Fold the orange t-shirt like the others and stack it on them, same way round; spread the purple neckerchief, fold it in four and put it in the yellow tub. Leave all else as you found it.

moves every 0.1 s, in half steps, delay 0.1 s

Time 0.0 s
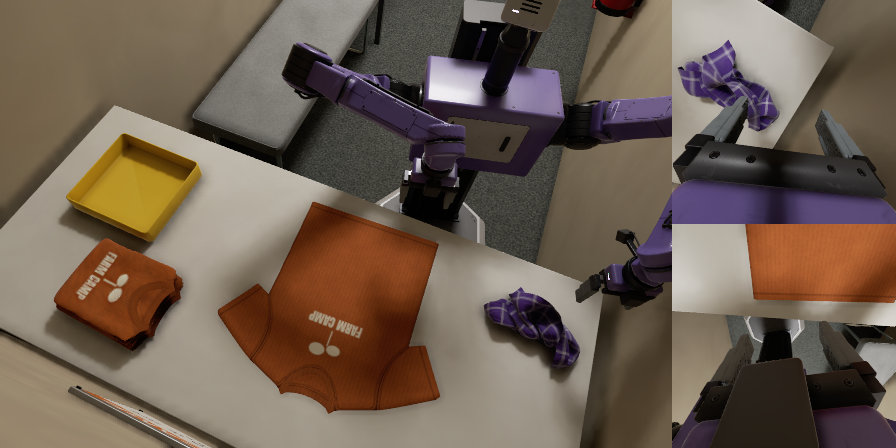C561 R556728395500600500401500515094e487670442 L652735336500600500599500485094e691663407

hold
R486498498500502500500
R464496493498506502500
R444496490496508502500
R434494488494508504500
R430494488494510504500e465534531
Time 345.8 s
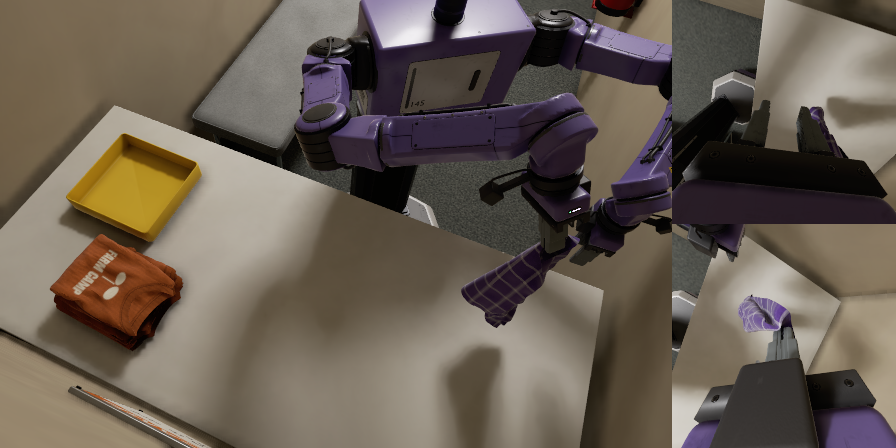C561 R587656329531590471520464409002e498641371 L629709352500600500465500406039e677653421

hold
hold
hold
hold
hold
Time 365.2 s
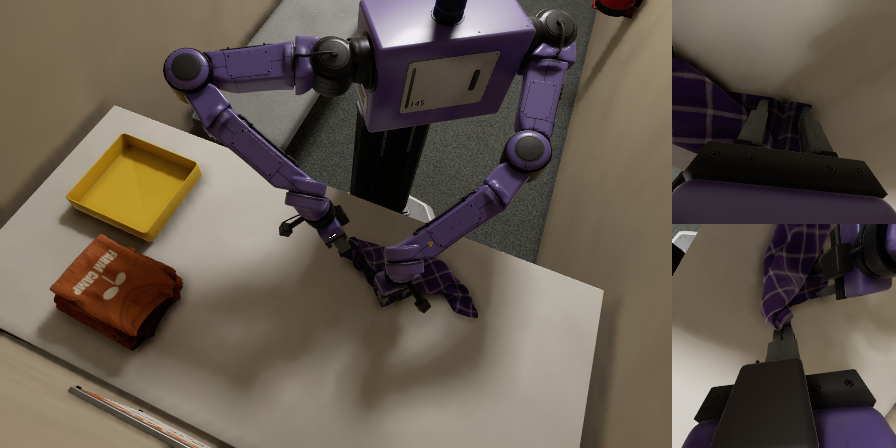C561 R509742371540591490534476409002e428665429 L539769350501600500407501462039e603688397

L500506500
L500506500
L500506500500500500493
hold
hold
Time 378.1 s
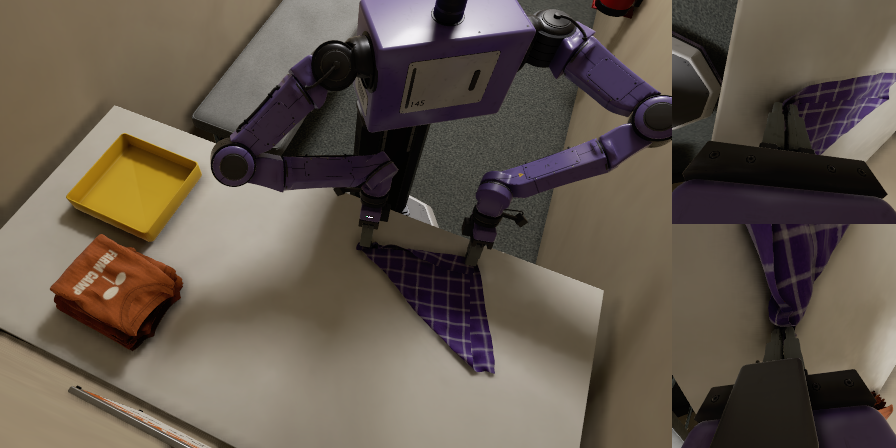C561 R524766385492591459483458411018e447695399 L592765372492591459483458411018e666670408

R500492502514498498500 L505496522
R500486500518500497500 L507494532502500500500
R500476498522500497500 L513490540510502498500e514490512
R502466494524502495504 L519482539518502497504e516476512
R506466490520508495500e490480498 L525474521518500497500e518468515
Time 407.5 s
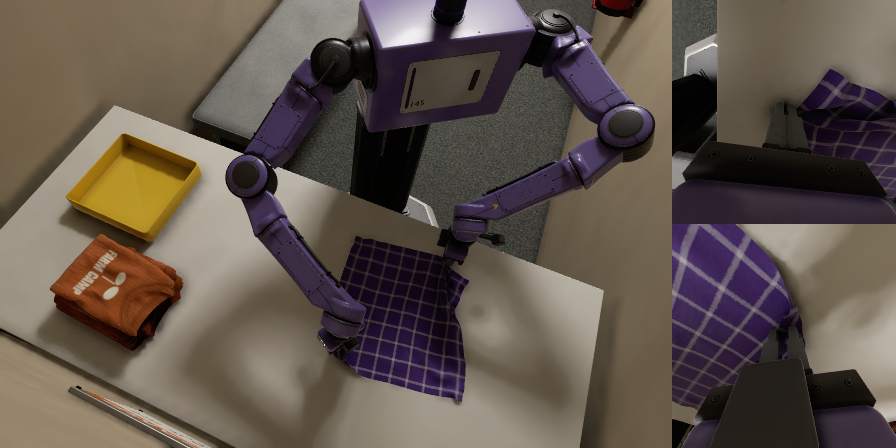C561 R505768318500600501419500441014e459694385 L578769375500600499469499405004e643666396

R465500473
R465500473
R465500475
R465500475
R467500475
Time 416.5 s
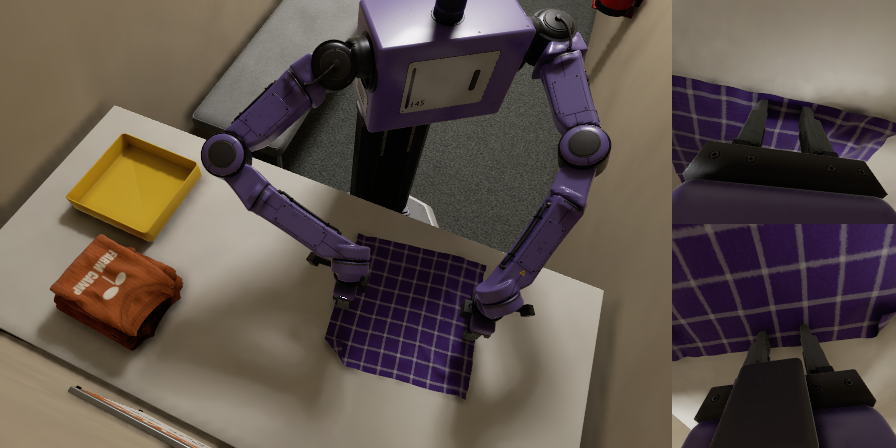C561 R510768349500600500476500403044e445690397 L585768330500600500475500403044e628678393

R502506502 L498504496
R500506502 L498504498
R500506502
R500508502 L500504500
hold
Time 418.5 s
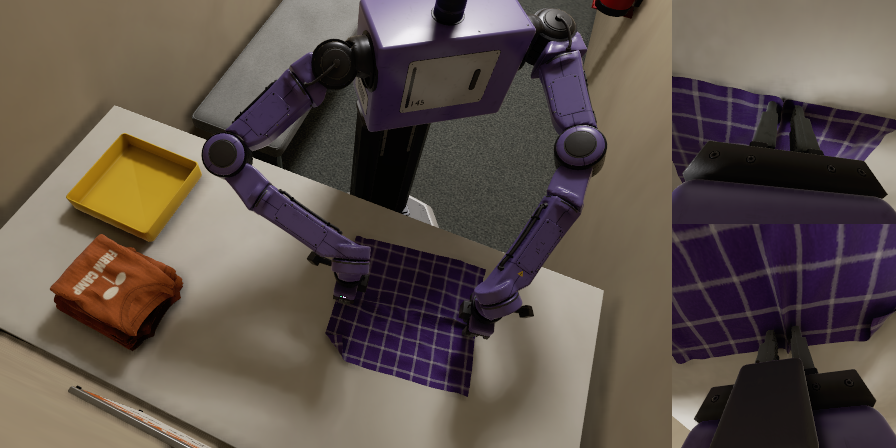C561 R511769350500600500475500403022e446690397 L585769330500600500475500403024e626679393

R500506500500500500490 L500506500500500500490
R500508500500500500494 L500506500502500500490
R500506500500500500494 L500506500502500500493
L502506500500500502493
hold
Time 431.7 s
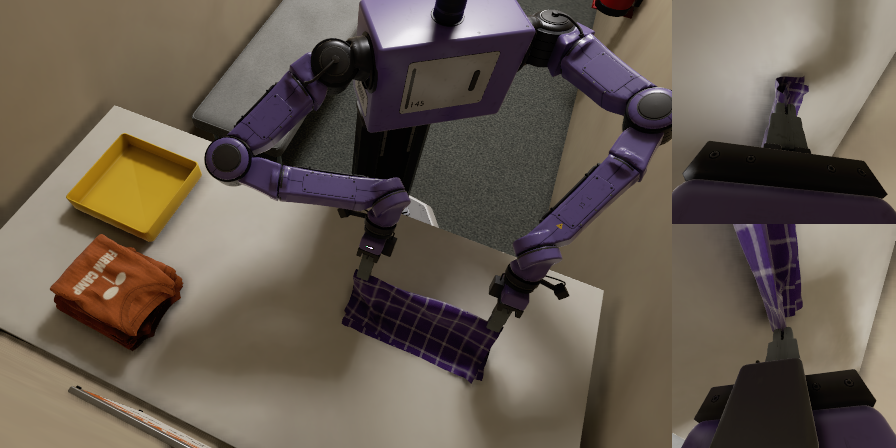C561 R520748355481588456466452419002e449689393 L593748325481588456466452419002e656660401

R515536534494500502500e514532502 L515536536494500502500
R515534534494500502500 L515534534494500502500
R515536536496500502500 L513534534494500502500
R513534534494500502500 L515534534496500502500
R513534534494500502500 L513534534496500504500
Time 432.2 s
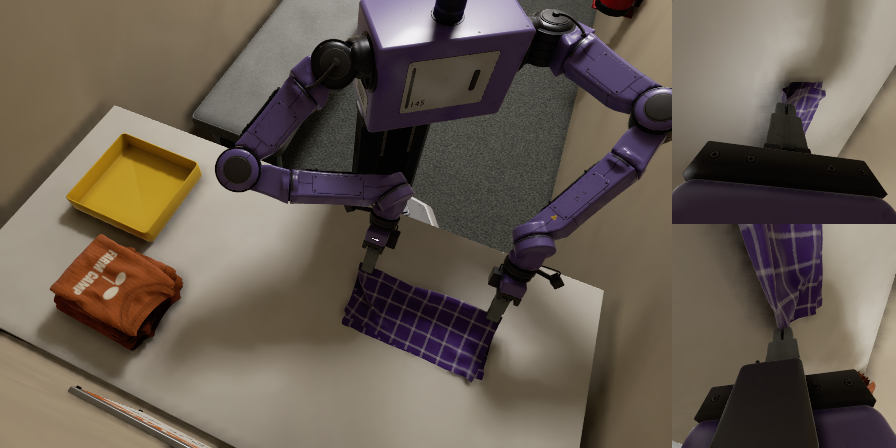C561 R524756363480585452467448421002e452696393 L596756333480586452466448421002e661663404

R513530532494500502500 L515532532494500504500
R515530532496500502500 L515530532494500502500
R515526532494500502500 L515526532494500502500
R513524532494500502500 L513524532494500502500
R513520532496500502500e518532509 L513520532
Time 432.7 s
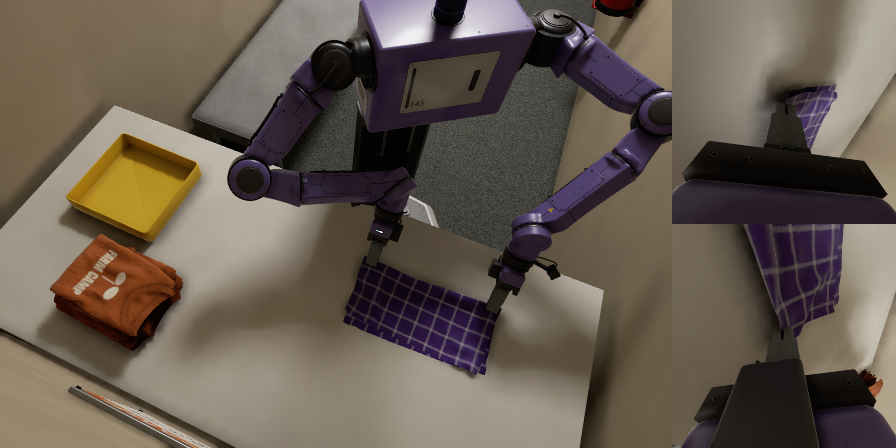C561 R527763371478583448467444424002e457702393 L600763341478583449468444424002e667669409

R513518530496500502500 L513518530496500502500
R513516532496500502500 L513516530496500502500
R511512528496500502500 L511512528496500502500
R507506518 L507506518
R504502508 L504502508
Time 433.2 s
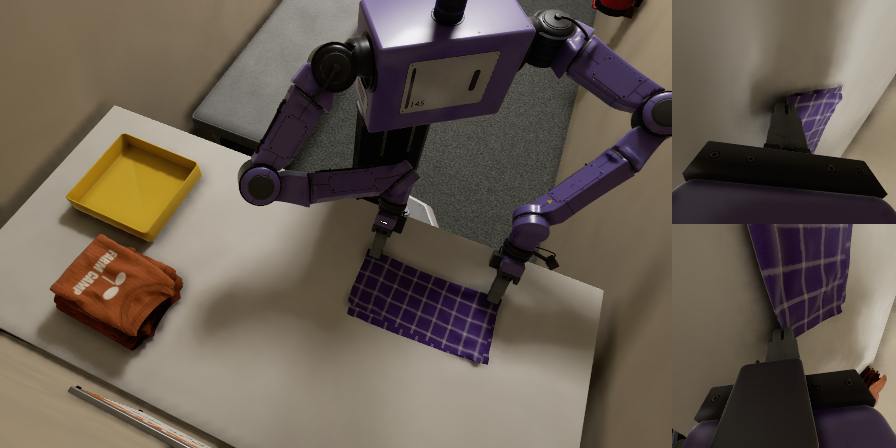C561 R530766377477581446468441426002e461708394 L602766347477581446468441425002e672673414

hold
hold
hold
R500500500
R500500500500500500516 L500498500498500500516
R500496502 L500496500
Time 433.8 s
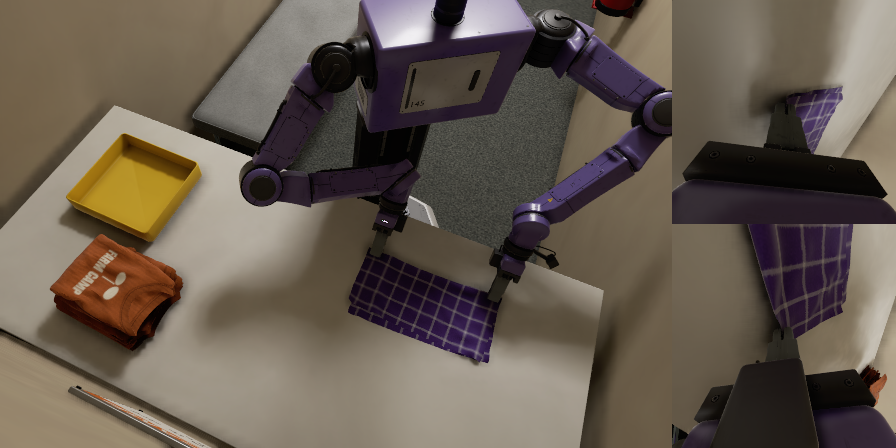C561 R530766378477581446468441426002e461709394 L602766347477581446468441425003e673674415

R500494502500500500520 L502494502500500500508
R502492506 L504492506e510500510
R504492510 L504492510e512500512
R507488518500498502500 L507490518
R511484522502494502500 L509484524502496502500
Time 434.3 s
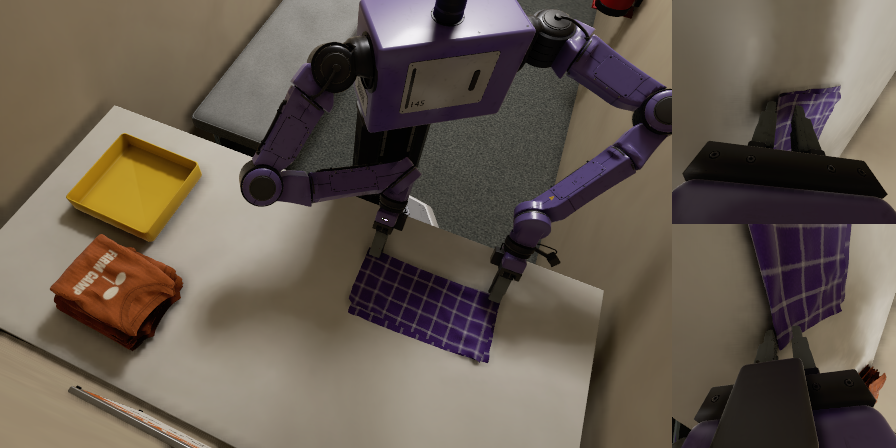C561 R531765379477581446468441426024e461709395 L603765349477581446468441426024e675673417

R513474526506486502500 L513474532504492502500
R513470524508480502500 L513466532506486502500
R512472512510474502500 L507470524508480504500
R506478496512472502532e482470489 L498476512510476506532
R505480478514470502500e474460487 L490478506512474506500
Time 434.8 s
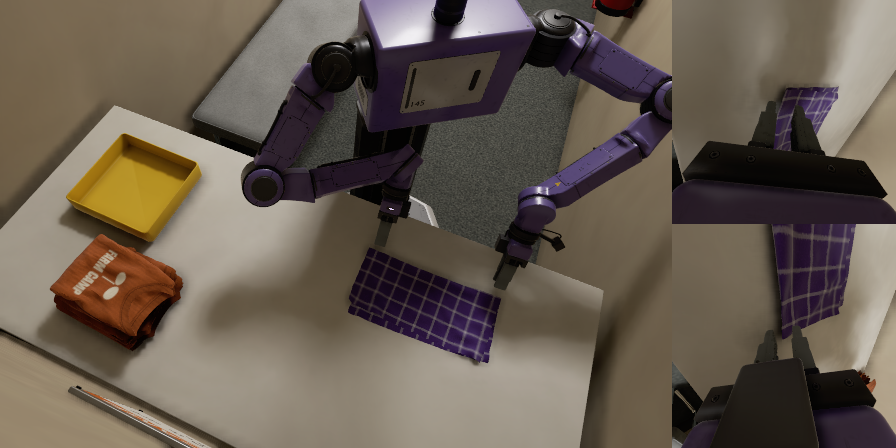C561 R534759384483583447480445419025e460707393 L605758355480582447478444420024e678670421

R503482468516470502500 L484476504512472506500
R503480458516468502500 L478476507512470506500
R503480452516466502500 L474476509512468506500
R506480446516466502500 L470480509512468508500
R506486444516464502500 L468486509514468508500
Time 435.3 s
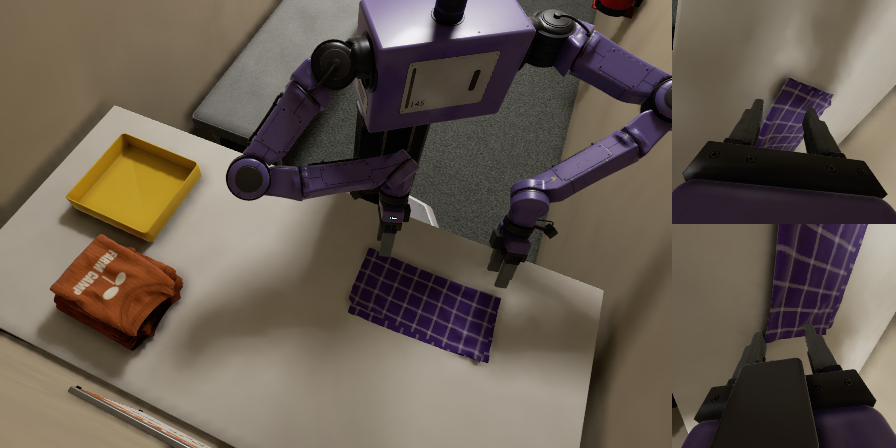C561 R534755376493589455501455411056e455698391 L602754356487586451498450413056e675668417

R506490444516464502500e480468501 L468494509514466508500e471504471
R504494444516464502500e484476504 L468498509516464508500e469506469
R504494440514464502500 L466500509516462508500
R506494436514464502500 L462498509514464508500
R506494430516464502500 L458500509514464508500
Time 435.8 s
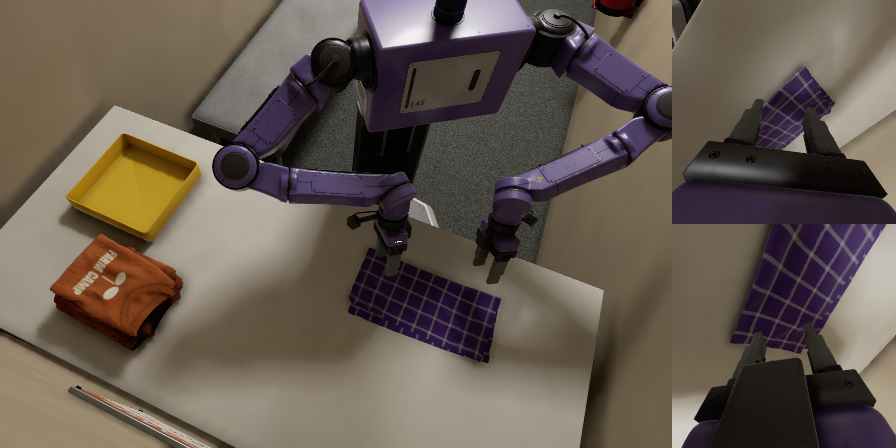C561 R535753361503594467531468411056e451689390 L593752359495591459530463412056e667668409

R506496430516464504500 L456500509514464508500
R508496430516462502500e519498483 L454500509516462508500e455504469
R512496434516462502500 L456500509516464508500e459504473
R514498442516464502500 L458500507516464508500e463506477
R517500451514466502500 L462500505514466508500
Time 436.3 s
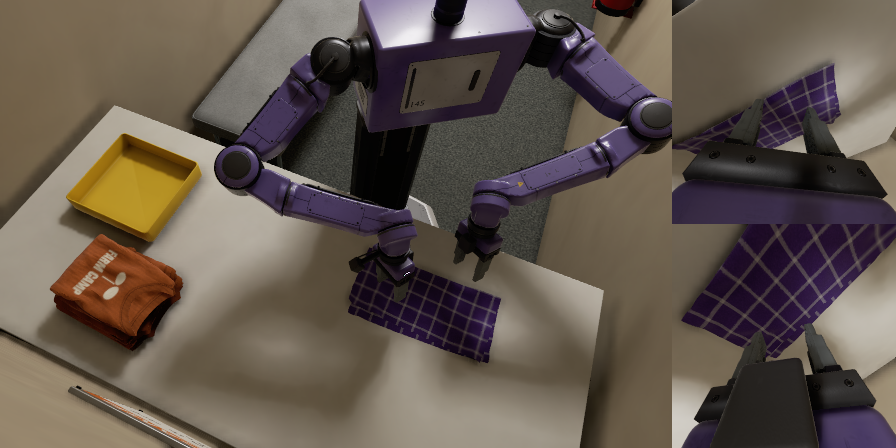C561 R537752347508598480555479419056e454688386 L584752361499595469555474420056e658668403

R521502453514466502500 L464504505514466508500
R523506455514466502500 L466506505512468508500
R525510457514466502500 L466510505512468508500
R527514461514468502500 L468514503512470508500
R527518465512470502500e559516476 L470518503512470508500e474518487
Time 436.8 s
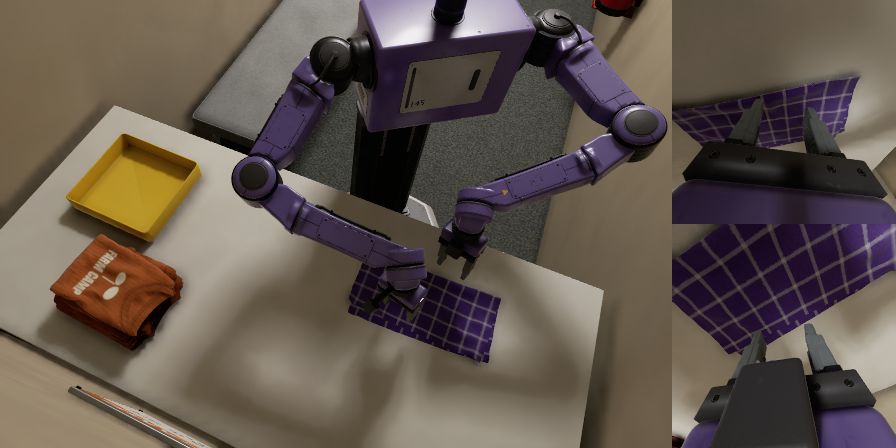C561 R542753334509600497577491437056e467689378 L574753362500598480578487438056e648670397

R527520467512470504500e561518478 L472520501512472508500e474522491
R529520471512472502500 L476522503512472506500e478520493
R531522475512472502500 L478522501510474506500
R531522479510474502500 L480522501510476506500
R526520485508478502500 L484520502508480506500
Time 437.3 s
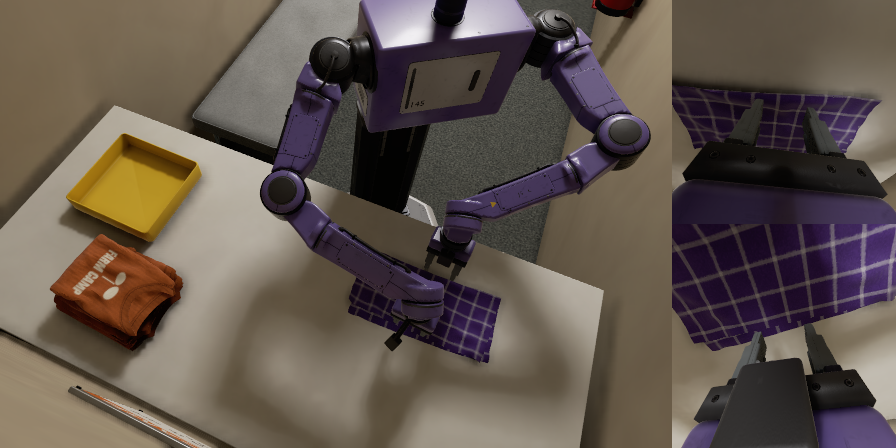C561 R549758327506599510590498457056e482692373 L568758362498599489590497457056e642674396

L490512500
R506504496
L498500500500498500500
hold
hold
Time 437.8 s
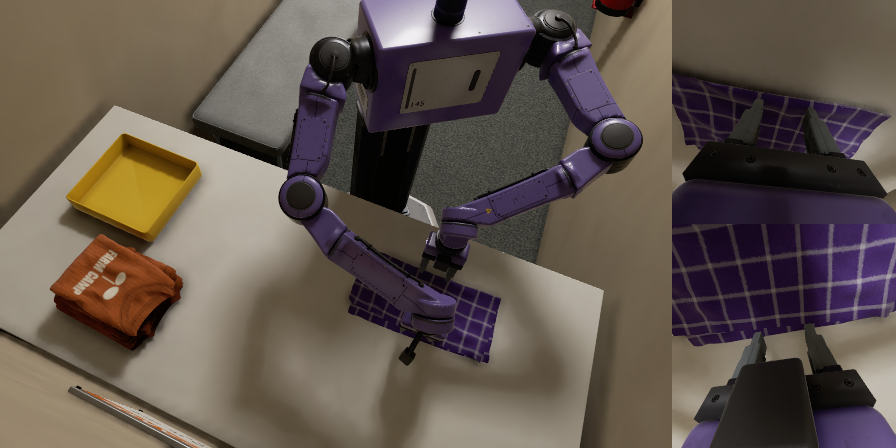C561 R552760325505599513593500463056e486692372 L566760362497600491593500464056e641675395

R500508500 L502508500
R500518502 L502516500
R500526502 L500524500
R500526502 L498526500e496520502
R500526502 L500526498e494522502
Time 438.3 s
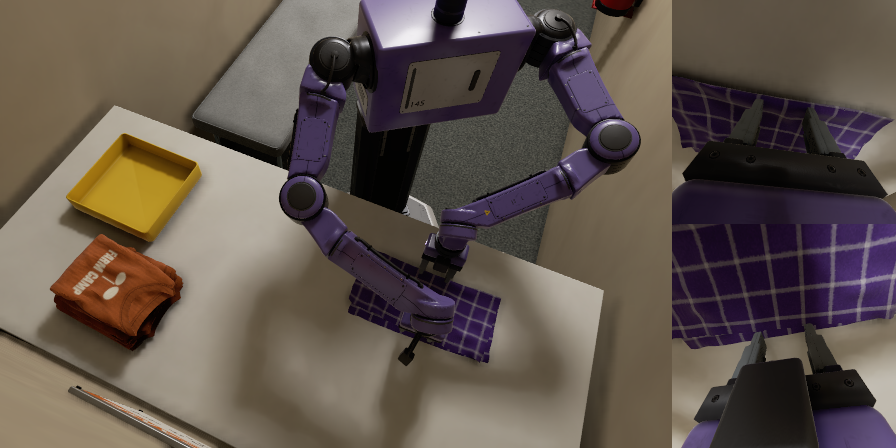C561 R552764326505599512593500463056e487694373 L566764362497600491593500464056e640677395

R500524502 L500522500502502500500
R502516502500498500500 L500514500
R500506500
Re500508502
hold
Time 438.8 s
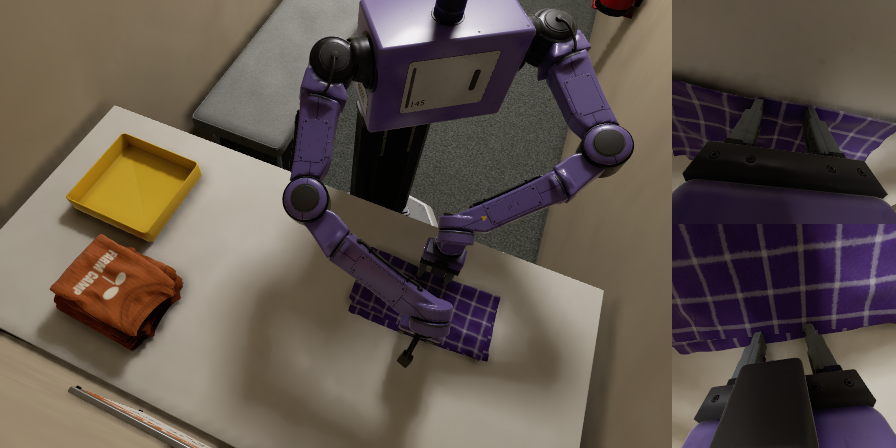C561 R552767326505599513593500464056e488695373 L566767362497600492593500463056e640679396

hold
hold
hold
R500502502 L498502500
R500506504
R500508504 L498504502
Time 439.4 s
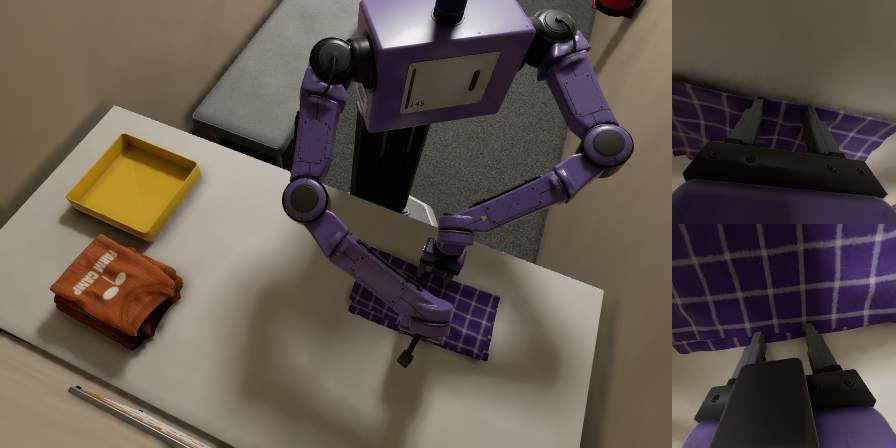C561 R552768326505599513593500464056e488696374 L566767362497600492593500463056e639680396

R500508502
R500508500
R500508502 L500502500
R500508502 L500504500
hold
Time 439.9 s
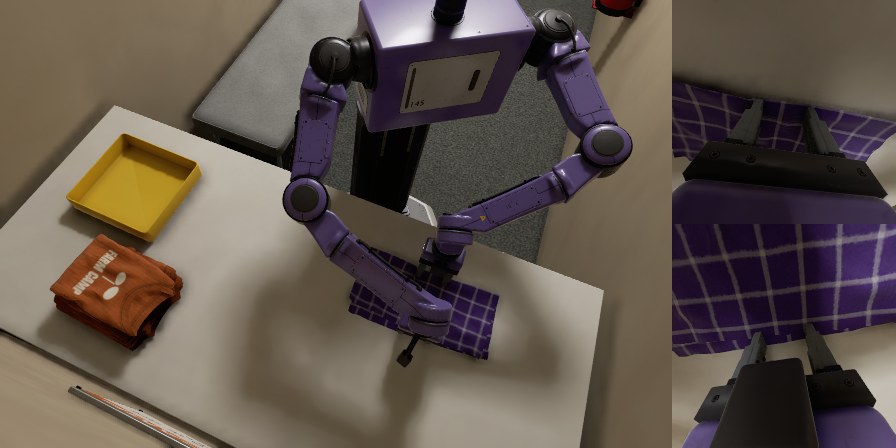C561 R552769326505599512593500464056e488696374 L566768362497600492593500463056e639680396

L500504498
R500508500502500500490 L500502498500500500490
R500508500502500500490 L500504498500500500490
L500502498500500500490
R500506502500500500503 L500504498500500500504
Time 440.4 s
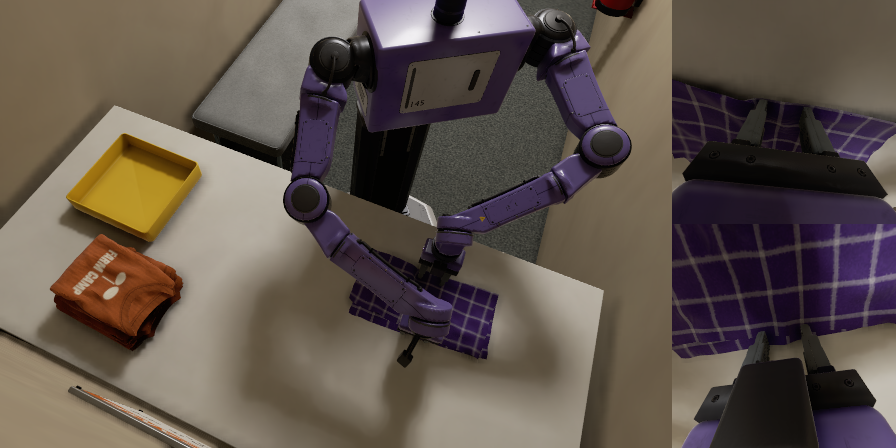C561 R552769326505599513593500464046e488696374 L566769362497600492593500463046e639680396

R500506502500500500495 L500502498500500500496
R498508502500500500490 L500504500
R498508500502500500490
R498508500502500500504 L500504500
hold
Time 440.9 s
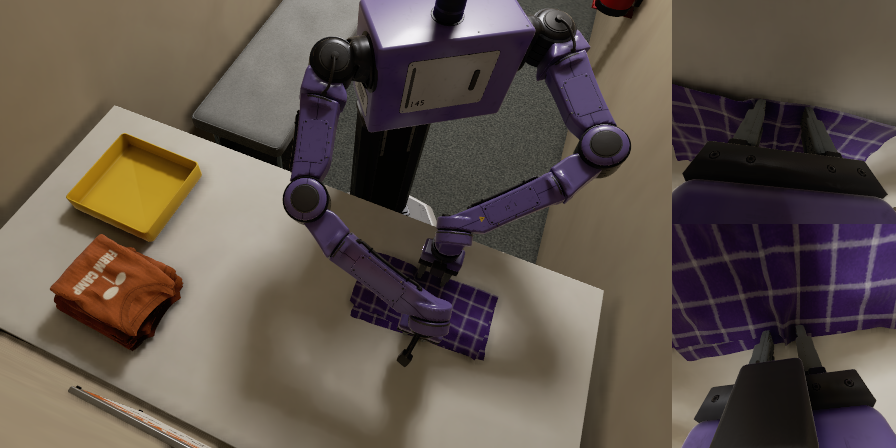C561 R552769326505599513593500464034e488696374 L566769362497600492593500463042e639680396

hold
R500506500500500500490 L500506498500498500491
R500508500500500500490
R500508500500500500503 L500506498500500500503
L500504498
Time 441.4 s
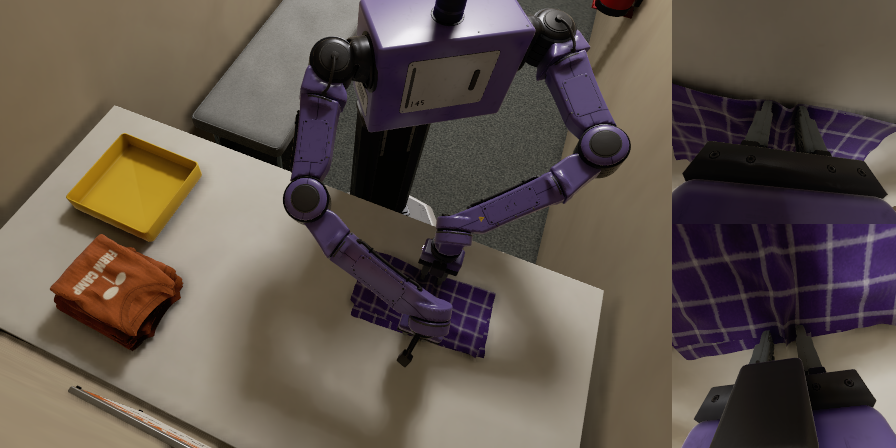C561 R552769326505599512593500464036e488696374 L566769362497600492593500463033e639680396

R498508500502500500490 L500504498500500500495
R498508500502500500490
L500506498
R500508500500500500503
hold
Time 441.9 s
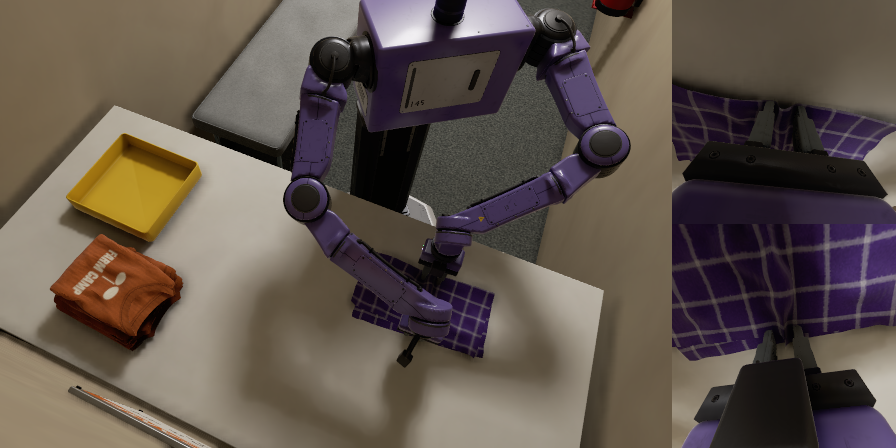C561 R552769326505599513593500464029e488696373 L566769362497600492593500463028e638680395

L500504500
R498508502500500500490 L500504500500500500492
R498508502502500500490
L500506498
R500508500502500498504
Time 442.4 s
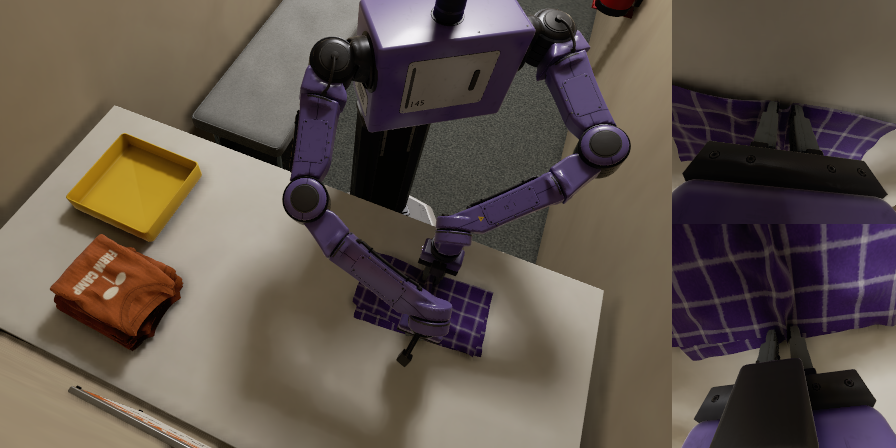C561 R552769326505599513593500464019e488696373 L566769362497600492593499463021e638680395

R500508500500500498490 L500504498500500500490
R500510500500500500490 L500504498500500500490
R500508500500500500490 L500506498500500500494
R500508500502500500494 L500506500500500500494
R500508500502500500495 L500506500502500500495
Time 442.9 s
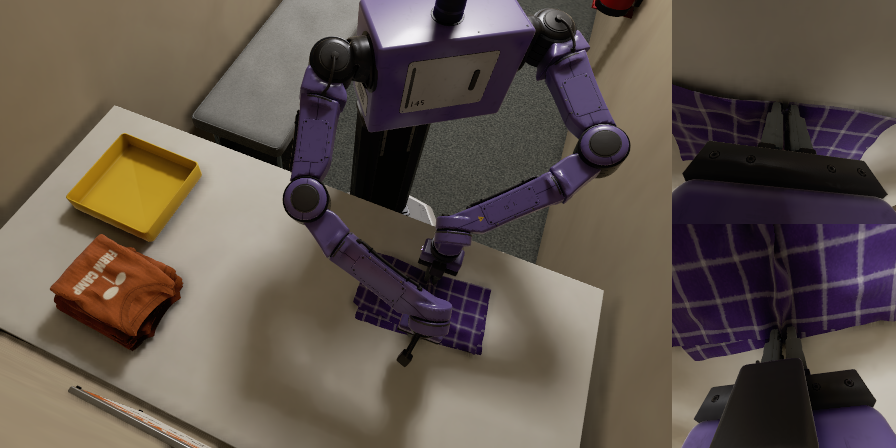C561 R552769326505599512593500464006e488696374 L566769362497600491593499463010e638680395

R500508500 L500504500502500500495
L500504498500500500495
L500506498
R500508500500500498490
hold
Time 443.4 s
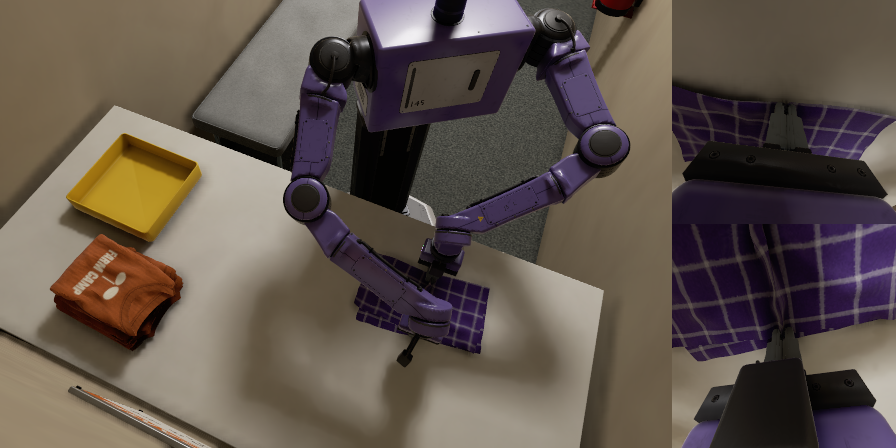C561 R552769326505599513593500464004e488696373 L566769362497600492593499463003e638680395

hold
L502504498
hold
hold
L500506498
hold
hold
L500504498
hold
hold
hold
L500506498
hold
hold
L500504498
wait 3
L500506498
hold
hold
L500504498
hold
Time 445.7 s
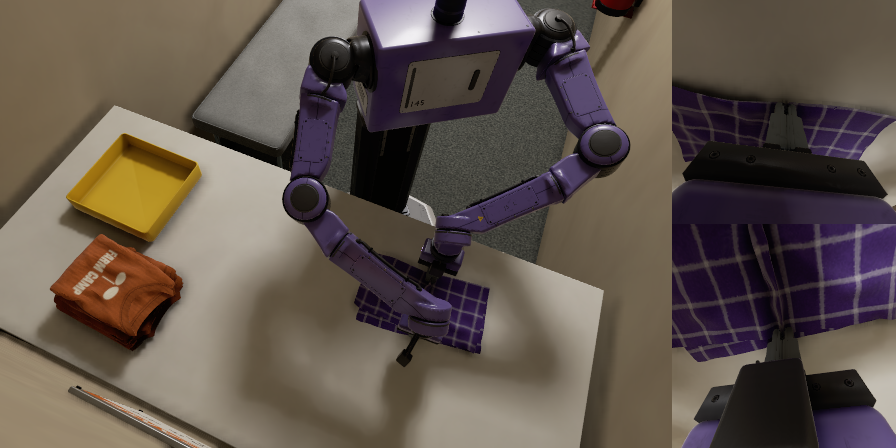C561 R552769326505599513593500464004e488696374 L566769362497600492593499463003e638680395

hold
hold
L500506498
hold
hold
L500504498
hold
hold
hold
L500506498
hold
hold
L500504498
hold
hold
hold
L500506498
hold
hold
L500504498
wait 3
R500496500 L502490498500498502500
R500482500 L502476498
R500466498500498500500 L500462498
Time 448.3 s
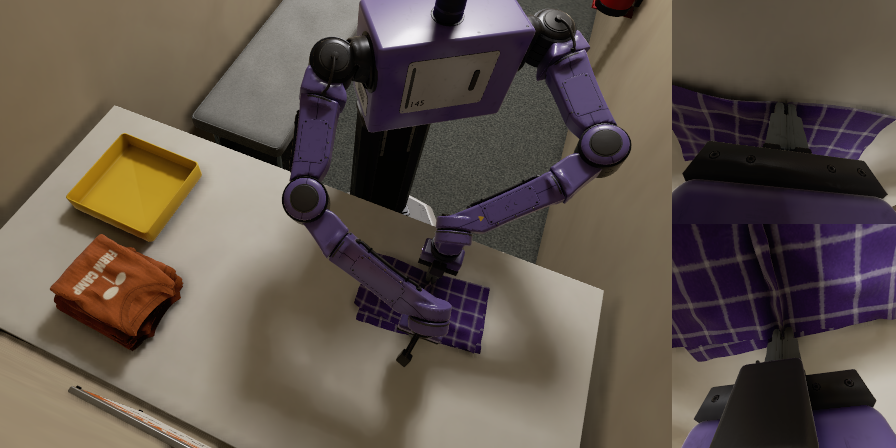C561 R552768326505599513593500464004e487695373 L566767362497600492593500464003e639678395

R500456500 L500458502
R500454500 L500454502502498500500e510478500
R500454500502500500500 L500454502
R500452498 L500452500
R500452500500500498500e488484498 L500452500498500498500
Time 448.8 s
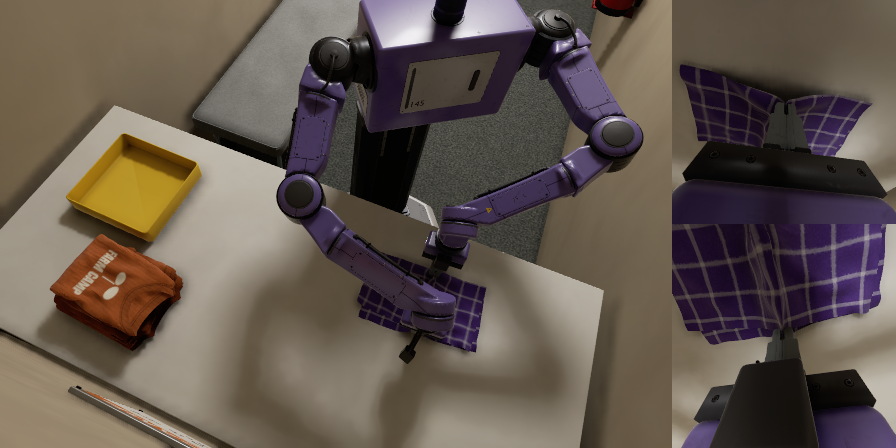C561 R552757326505599513593500464004e485690372 L566757362497600492594501465003e641672395

R500448500e486486500 L502448500498500496500
R500448502498500496500 L500446500498500496500
R500446500498500496500 L500444500498500494500
R500444500498500496500 L500444500e498468500
R500442500500502494500 L500444500498504494500e502470502
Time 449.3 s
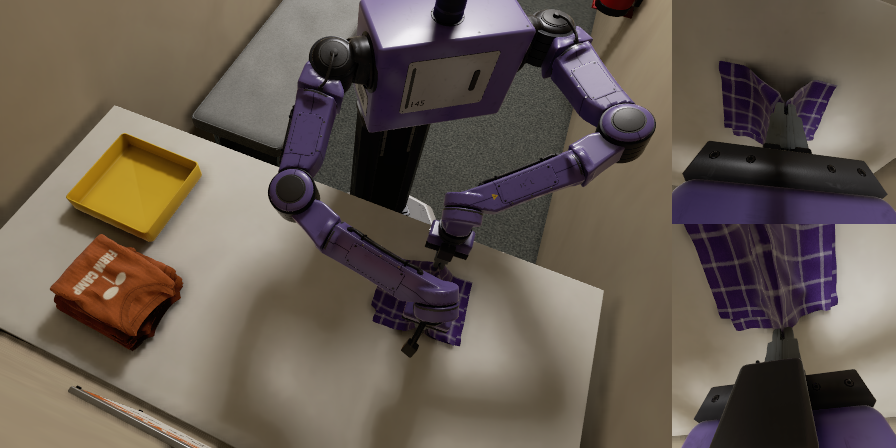C561 R552745326508599512593497464004e481686371 L566744362500600490593497465003e641663395

R500442498498506494500 L502444496498506494500e500470502
R498442496498510494500 L506442492498510494500e498468502
R494442492498514494500 L508444486498512494500e502468504
R492446488498516492500 L515446478496516492500e502474504
R490452486496518492500 L517452472496518492500
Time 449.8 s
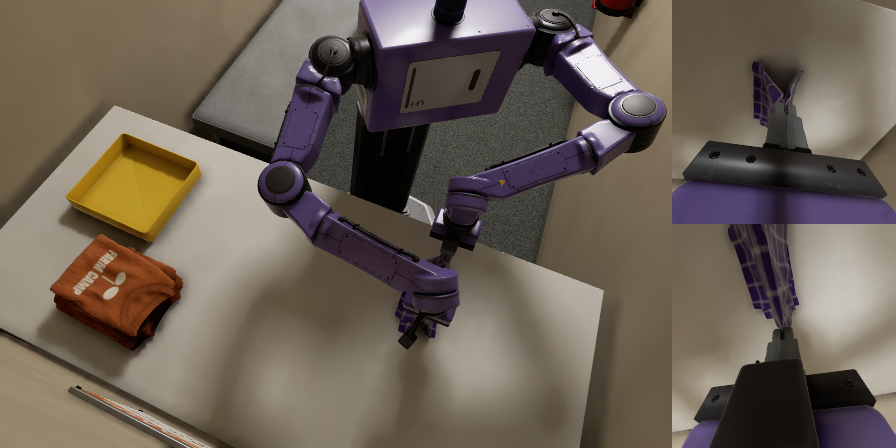C561 R551731325514599509590491457004e477680371 L567730360504599488590491457003e641656396

R490464484496522494500 L517464470496522492500
R490476486496524494500 L517476468496524494500
R488486486496526494500 L517486466496526494500
R488490486494526494500e482506507 L519490465494526494500
R488492484494526496500e484506508 L519492463494526494500
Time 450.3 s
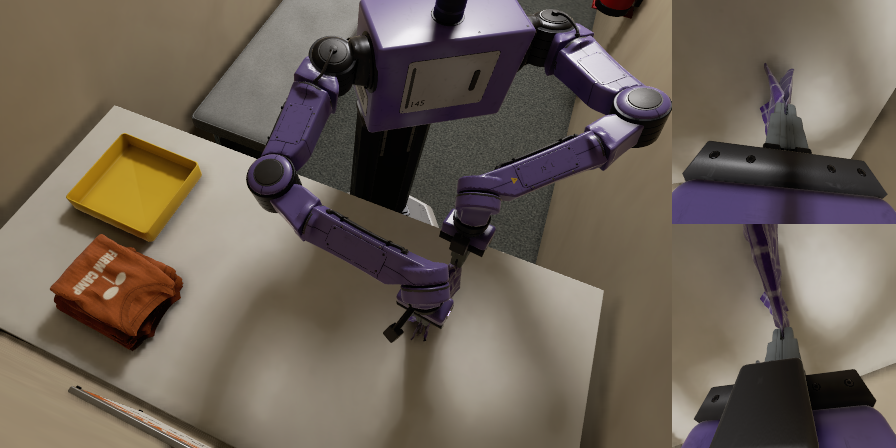C561 R549725321520598502579485441003e472678373 L572725352507598484579485441003e642655396

R490494486496526496500 L519494463494524494500
R490494486496524494500 L519496463496524496500
R492496488496524494500 L517496464496524496500e508518500
R492498488496524496500 L515498464496524496500
R492500488496524498500 L513500464496524496500
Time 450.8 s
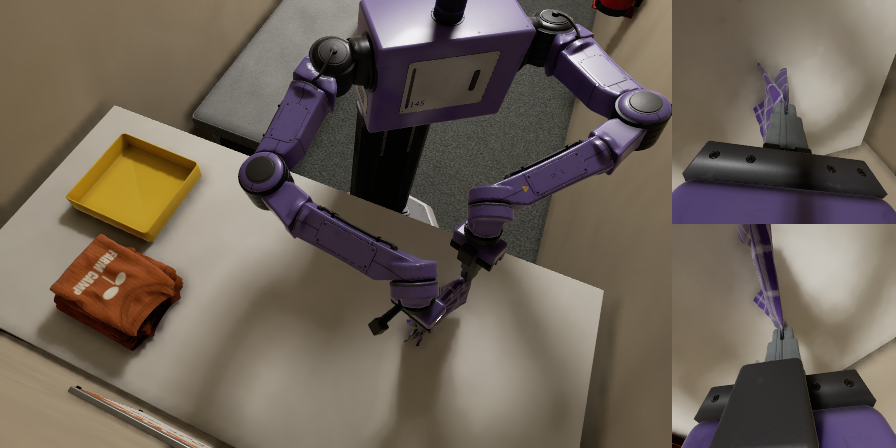C561 R546724318524597494565480427003e469678374 L576723343507598479565480427003e644658396

R492502490496522498500 L513504466496522496500
R494504490496520498500 L513504468496520498500
R494504492496520496500 L511504470494520498500
R496506492496520498500 L511506470496520498500
R496508494496518498500 L509508472496518498500
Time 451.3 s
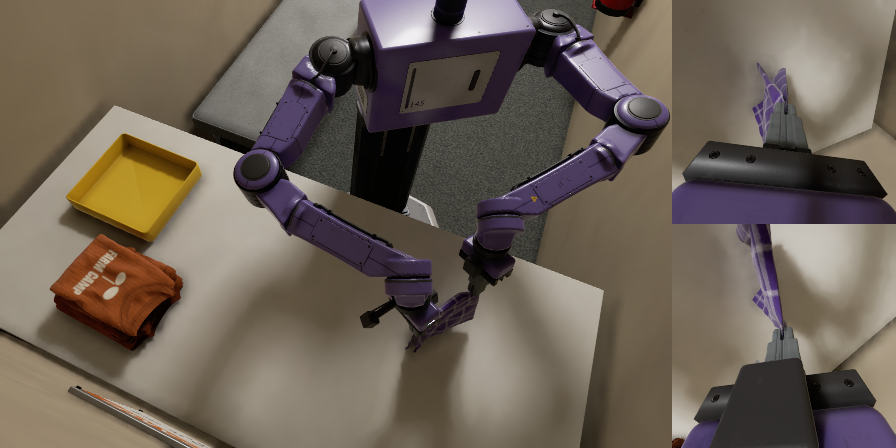C561 R545725316524596488552476418003e467678375 L578724336505597475553476418003e644660396

R498508494496516498500 L509508476496516498500e504522500
R498506498498512498500 L506504484e506516502
L502502494498506500500e502508500
hold
R500498500
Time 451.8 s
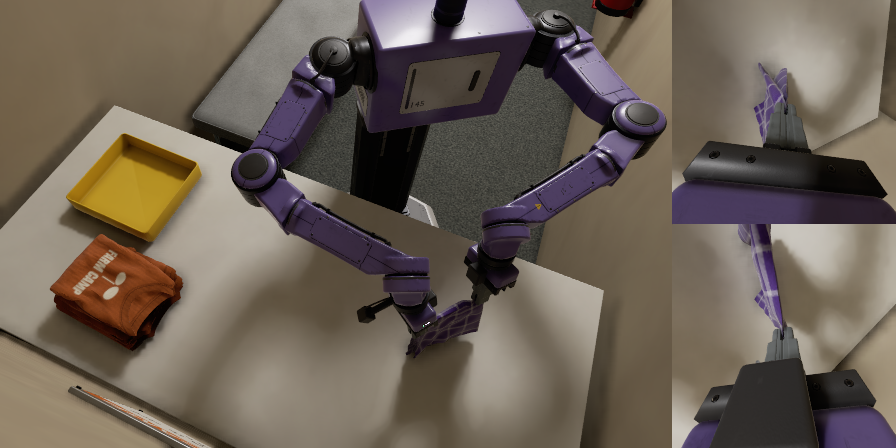C561 R545726315524596484544474414003e466678376 L579726332504596473544474414003e645663396

hold
hold
hold
hold
hold
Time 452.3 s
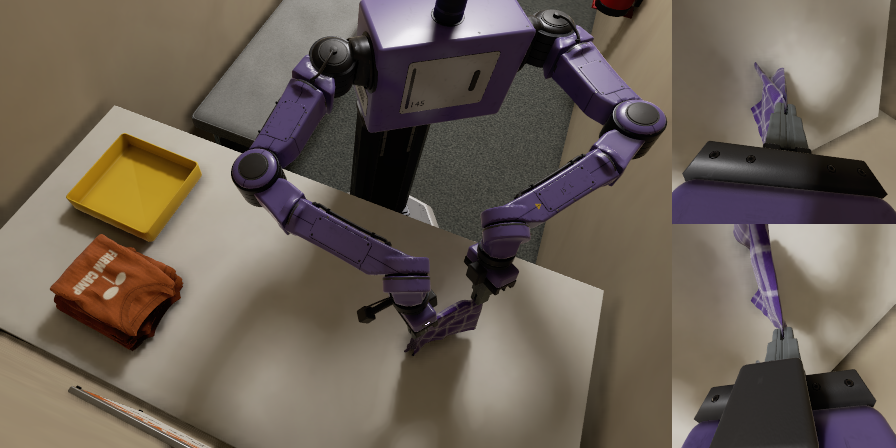C561 R545726315524596484544474414003e466678376 L579726332504596473544474414003e645663396

hold
hold
hold
hold
hold
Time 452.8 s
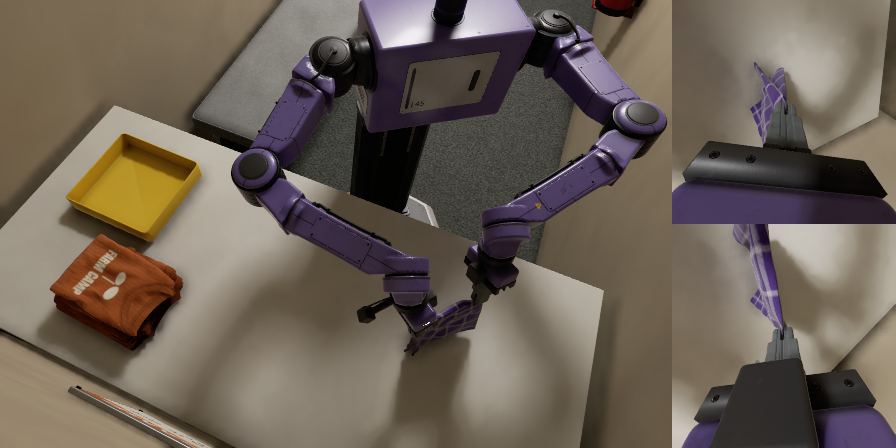C561 R545726315524596484544474414003e466678376 L579726332504596473544474414003e645663396

hold
hold
hold
hold
hold
hold
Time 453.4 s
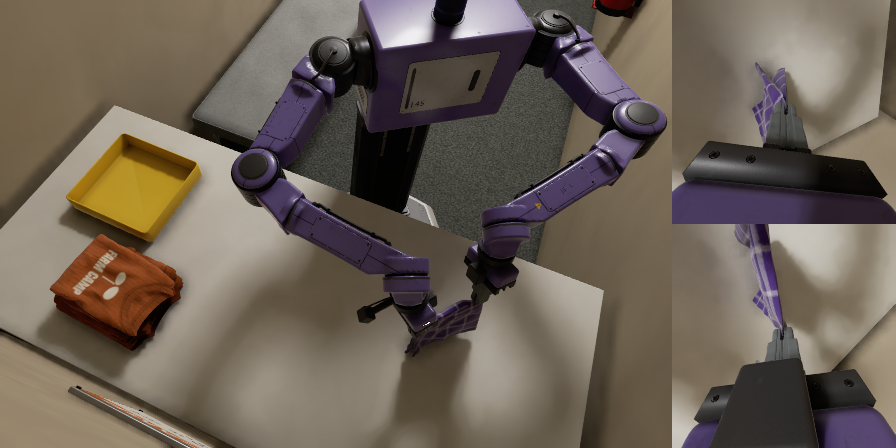C561 R545726315524596484544474414003e466678376 L579726332504596473544474414003e645663396

hold
R496502510 L494504512
R489506520498500500500 L489508522498500498500
R485508528e473508517 L485510530
R483508532498500498500 L483510532498500498500
R481508533498500498500 L481512533498500498500
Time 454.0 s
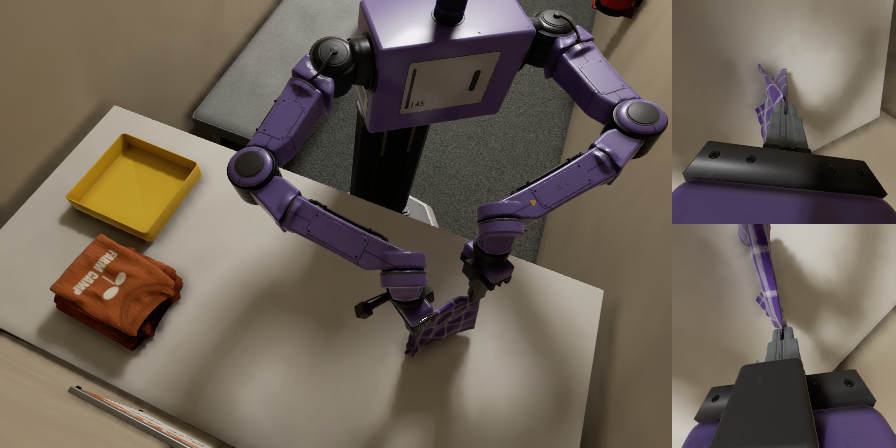C561 R543727318524595483544473414003e463678378 L578727335504596472544473414003e645663396

R481510535 L481512535498500498500e500504500
R481510537498500498500 L479510539498500498500
R481510539496500498500 L481510539496500498500
R481512539 L481512539
R479516541496500498500 L479514541496500498500
